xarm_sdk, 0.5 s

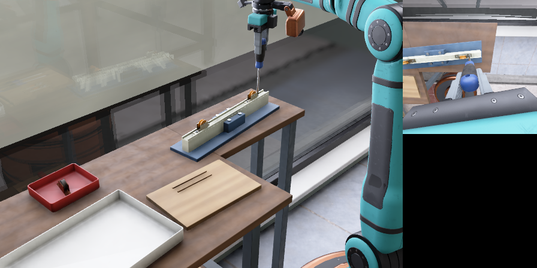R 670 -114 228, 0 0 -100, 35 -94 0, 31. Camera -470 968 817, 70 -51 -50, -60 -80 -1
arm.set_servo_cartesian([669.6, -114.2, 228.1, -179.9, 0.0, 20.6])
arm.set_gripper_position(240)

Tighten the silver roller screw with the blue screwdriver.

arm.set_servo_cartesian([670.5, -116.2, 234.2, -179.8, 0.2, 37.2])
arm.set_gripper_position(167)
